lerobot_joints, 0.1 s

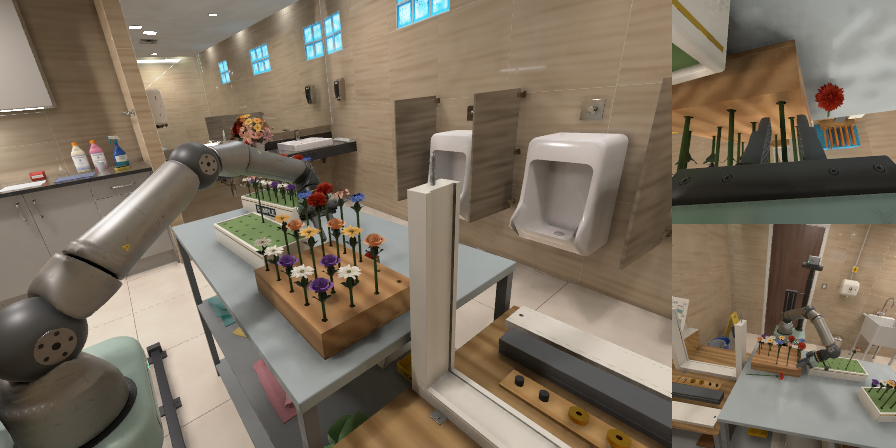R joints -28 57 -8 55 -32 97 127, 635 121 221, -14 -73 -67, 98 -19 0, 29. Torso joints 440. Base. Camera 195 -581 566, 52 78 -35, 81 -58 -10
{"j1.pos": -27.9, "j2.pos": 56.9, "j3.pos": -7.9, "j4.pos": 54.8, "j5.pos": -32.3, "j6.pos": 96.9, "j7.pos": 127.2, "grip.pos": 26, "t1.pos": 440.2, "forward.pos": 0.0, "left.pos": 0.0, "turn_left.pos": 0.0}

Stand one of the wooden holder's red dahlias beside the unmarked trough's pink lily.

{"j1.pos": -27.9, "j2.pos": 56.6, "j3.pos": -8.0, "j4.pos": 55.6, "j5.pos": -32.3, "j6.pos": 96.3, "j7.pos": 127.3, "grip.pos": 26, "t1.pos": 440.2, "forward.pos": 0.0, "left.pos": -0.1, "turn_left.pos": 0.0}
